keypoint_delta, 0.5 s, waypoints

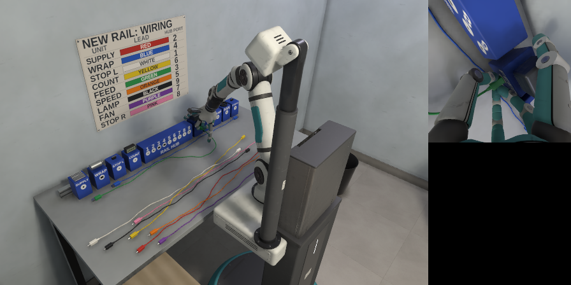R -66 907 1457, -34 90 29, 63 -1 78, 16, tips 0 -18 146, 89 -29 145, -4 10 140, -16 10 145, -89 -29 145. Base. Camera 969, 0 57 82, 100 -1 0

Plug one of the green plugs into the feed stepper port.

R502481499496501494503501504t500501498i500500500m515510507r504501500l500500500 B500500500
